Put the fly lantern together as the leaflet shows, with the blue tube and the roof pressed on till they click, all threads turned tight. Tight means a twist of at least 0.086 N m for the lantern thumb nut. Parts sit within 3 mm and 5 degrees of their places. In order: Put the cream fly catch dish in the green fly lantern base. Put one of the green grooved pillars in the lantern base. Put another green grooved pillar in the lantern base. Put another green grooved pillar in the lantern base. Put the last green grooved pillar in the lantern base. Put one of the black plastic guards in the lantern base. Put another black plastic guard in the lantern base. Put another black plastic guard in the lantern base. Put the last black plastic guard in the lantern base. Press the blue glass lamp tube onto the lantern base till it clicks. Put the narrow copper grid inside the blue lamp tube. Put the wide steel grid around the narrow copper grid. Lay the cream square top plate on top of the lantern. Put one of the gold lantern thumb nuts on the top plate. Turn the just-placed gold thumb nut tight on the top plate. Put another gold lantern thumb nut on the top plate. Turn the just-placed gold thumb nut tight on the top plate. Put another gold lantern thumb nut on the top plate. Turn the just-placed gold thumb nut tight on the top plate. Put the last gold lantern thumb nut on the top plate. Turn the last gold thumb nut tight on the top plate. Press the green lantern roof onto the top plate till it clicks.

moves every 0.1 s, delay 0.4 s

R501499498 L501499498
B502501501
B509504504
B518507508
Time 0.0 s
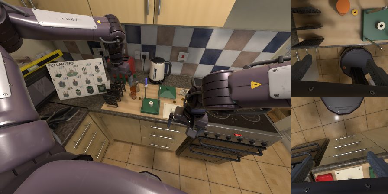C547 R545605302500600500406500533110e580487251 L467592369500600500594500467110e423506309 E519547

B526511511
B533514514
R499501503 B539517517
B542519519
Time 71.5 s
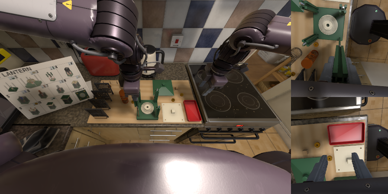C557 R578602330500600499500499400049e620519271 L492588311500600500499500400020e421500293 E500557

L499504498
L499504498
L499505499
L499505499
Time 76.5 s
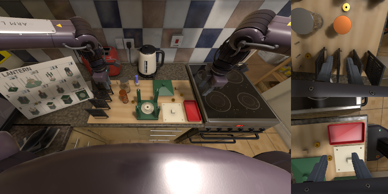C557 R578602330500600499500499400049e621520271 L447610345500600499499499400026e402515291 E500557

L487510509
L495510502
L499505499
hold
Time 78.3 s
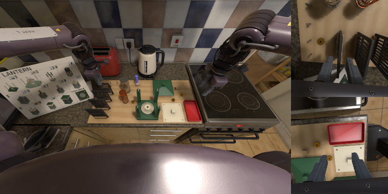C557 R578602330500600499500499400049e621520271 L430620359500600500500500400026e400525295 E500557

hold
hold
L500499499500500500474
hold
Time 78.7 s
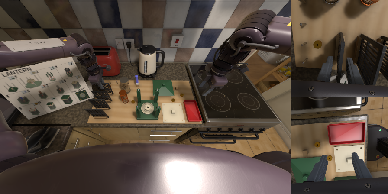C557 R578602330500600499500499400049e621520271 L430630358500600500500500400026e399532296 E500557

hold
hold
hold
hold
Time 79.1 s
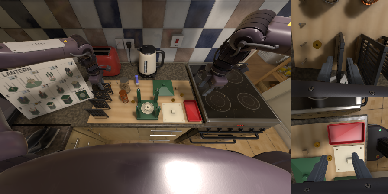C557 R578602330500600499500499400049e621520271 L430630359500600500500500400026e399532296 E500557

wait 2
L500493499
L500485498
L502474498
L506464497
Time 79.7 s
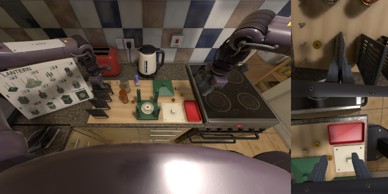C557 R578602330500600499500499400049e621520271 L430630359500600500500500400005e399532296 E500557

L515458494
L525458492e512476500
L535463489e519472503
L542468488e522474504
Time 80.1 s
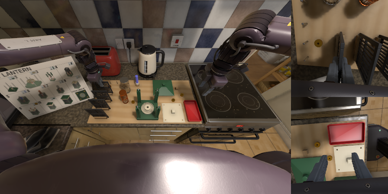C557 R578602330500600499500499400049e621520271 L430624358500600500500500400005e399530295 E500557

L546474487e525477506
L547478486e527478506
L547479486e528479505
L546479486e528483505
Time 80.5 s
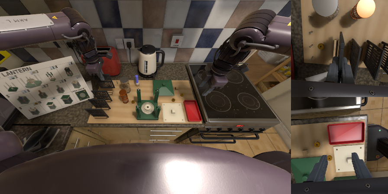C557 R578602330500600499500499400049e621520271 L441606356500600500500500400005e402519294 E500557

L547479485e531482503
L547479486e533483503
L546478486e533486503
L546479486e536484500
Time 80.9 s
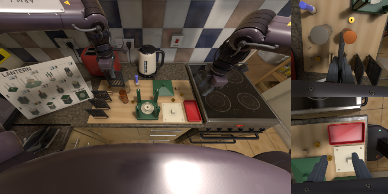C557 R578602330500600499500499400049e621520271 L461596350500600500500500400005e413509295 E500557

L546482486e537487499
L543485487e534493501
L536493489
L526501491
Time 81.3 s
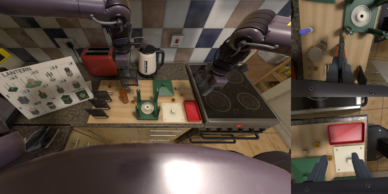C557 R578602330500600499500499400049e620520271 L483587344500600500500500400005e426501296 E500557

L514507495
L504509498
L500506498
L499502498
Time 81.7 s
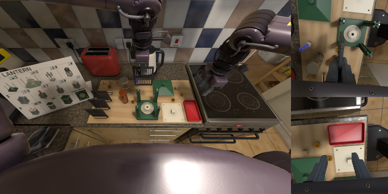C557 R578602330500600499500499400049e620519271 L502581339500600500500500400005e439497296 E500557

hold
hold
hold
hold
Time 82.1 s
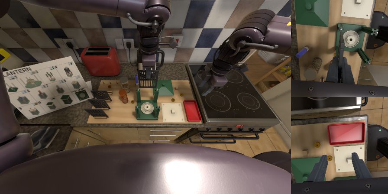C557 R578602330500600499500499400049e620519271 L506584338500600500500500400005e442499297 E500557

L497500499
hold
hold
hold
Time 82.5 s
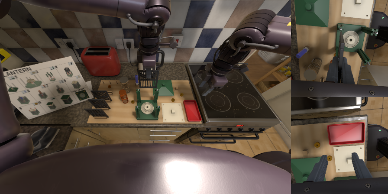C557 R578602330500600499500499400049e620519271 L506584338500600500500500400005e442499298 E500557

L499504498500501500500
L498509499
L498511499
L498510499501500500500
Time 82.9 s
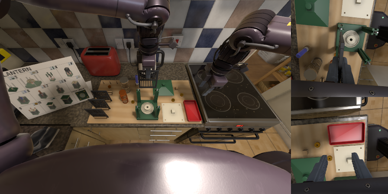C557 R578602330500600499500499400049e620519271 L506584338500600500500500400005e442499298 E500557

hold
L499501498
hold
hold
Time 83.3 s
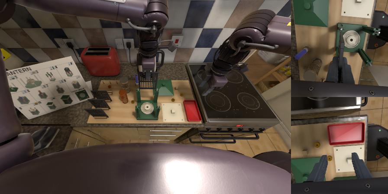C557 R578602330500600499500499400049e620519271 L506588338500600500499500400005e442501299 E500557

hold
L499501499
L499503499
L498504499
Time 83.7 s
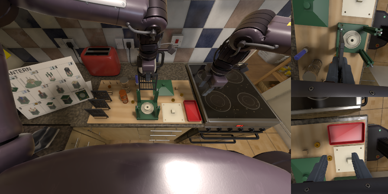C557 R578602330500600499500499400049e620519271 L506589338500600501499501400005e442502299 E500557

L498504498
L499503498
L499503498
hold
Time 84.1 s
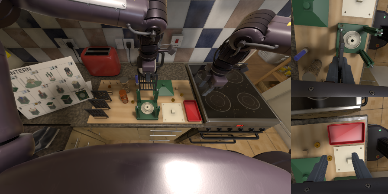C557 R578602330500600499500499400049e620519271 L506590338500600500499500400005e442502300 E500557

hold
hold
L499506499
L499514499
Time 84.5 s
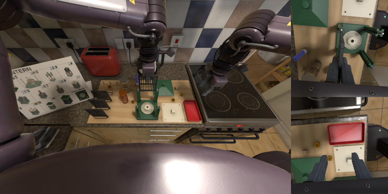C557 R578602330500600499500499400049e620519271 L506592338500600501499501400005e442503300 E500557

L498526499
L498536499e504517511
L499541499500500499500e505519512
L499541499e506521512
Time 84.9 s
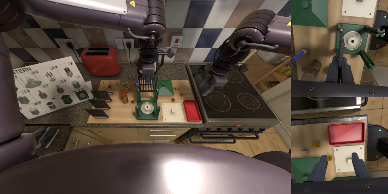C557 R578602330500600499500499400049e620519271 L506594338500600500499500400005e442504301 E500557

L499537498
L499530498
L499519498
L499510499500500500513
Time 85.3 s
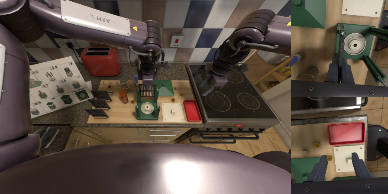C557 R578602330500600499500499400049e620520271 L506611338500600500499500400005e443510305 E500557

L499504499
hold
hold
hold
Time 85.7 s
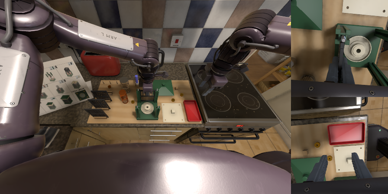C557 R578602330500600499500499400049e620519271 L506622338500600500499500400005e444518309 E500557

hold
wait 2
L498494498
L498487498500500500508
L499477499
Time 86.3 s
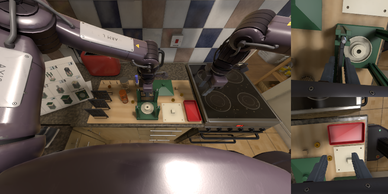C557 R578602330500600499500499400049e620519271 L506623338500600500499500400018e444518309 E500557

L498469498
L492465499e493481490
L482466500e487480488
L468476501e476486489
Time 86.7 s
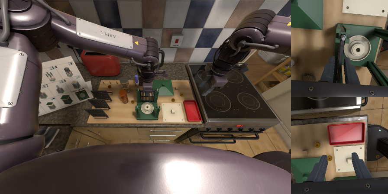C557 R578602330500600499500499400049e620519271 L505619338500600500499500400018e444517309 E500557

L455488501e467493490
L449498502e465497490
L449504502e467501490
L450507502e468503489
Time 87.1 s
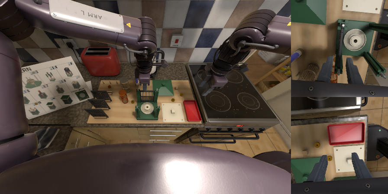C557 R578602330500600499500499400049e620519271 L500605338500600500499500400026e439509304 E500557

L450507502e469506489
L450507502e466513490
L450507502e467514489
L449508502e469516488
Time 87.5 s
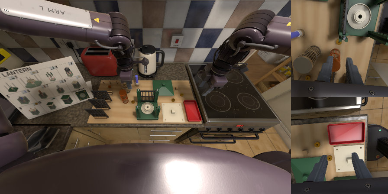C557 R578602330500600499500499400049e621519271 L479605340501600500499500400026e423507299 E500557

L449508502e471517487
L451509501
L454509501500499501500
L462509501
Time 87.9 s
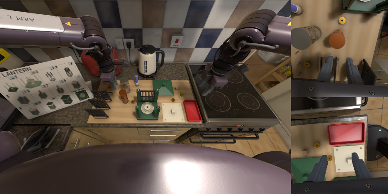C557 R578602330500600499500499400049e621520271 L457608341501600500499500400026e407511293 E500557

L472509501
L484509500e493512499
L493509500e496511502
Le499506503
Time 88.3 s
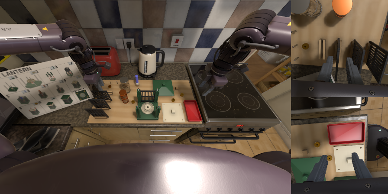C557 R578602330500600499500499400049e621520271 L436612343500600500500500400026e395517286 E500557

L500501499
hold
hold
hold
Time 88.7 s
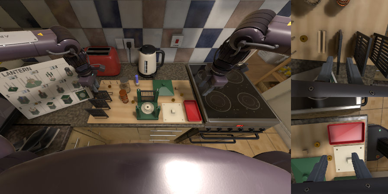C557 R578602330500600499500499400049e621520271 L430617343500600500500500400026e391522284 E500557

hold
hold
L501499499
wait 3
L500507498
L500515498
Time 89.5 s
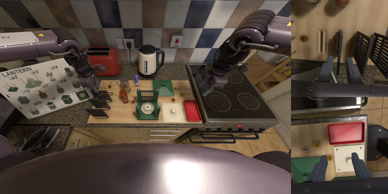C557 R578602330500600499500499400049e621520271 L430617343500600500500500400026e391522285 E500557

L499524499e499516507
L499528500e498520507
L500523499e499517506
L500513499
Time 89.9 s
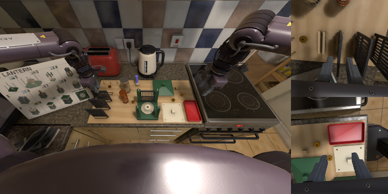C557 R578602330500600499500499400049e621520271 L430619343500600500500500400026e391523285 E500557

L500505498
hold
hold
L500499499501500500474
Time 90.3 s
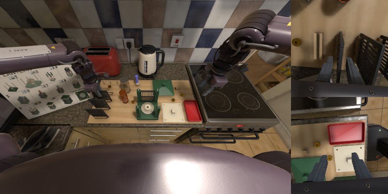C557 R578602330500600499500499400049e621520271 L430629343500600500500500400026e391530287 E500557

hold
hold
hold
L500499499
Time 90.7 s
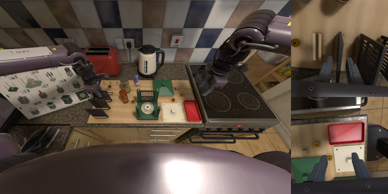C557 R578602330500600499500499400049e621520271 L430630343500600500500500400026e390531288 E500557

hold
hold
hold
L500494499
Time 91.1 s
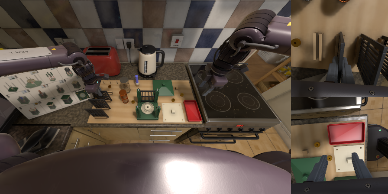C557 R578602330500600499500499400049e621520271 L430630343500600500500500400005e390531287 E500557

L501487498500501500500
L505478497500505500500
L512471495500509500500
L525468491499515500500
L536468488500520500500
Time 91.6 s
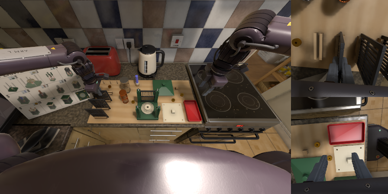C557 R578602330500600499500499400049e621520271 L430629343500600500500500400005e390531287 E500557

L542470486500522500500e517481509
L543472486499522500500e520478510
L543472486500522500500e525472509
L543472486500522500500e526472508
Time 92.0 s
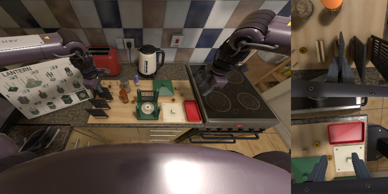C557 R578602330500600499500499400049e621520271 L438616341500600500481500402005e391526286 E500557

L542472485500522500500e526478508
L543472485500522499500e529476505
L542473486500522499500e532473501
L542473486500522500500e533476501
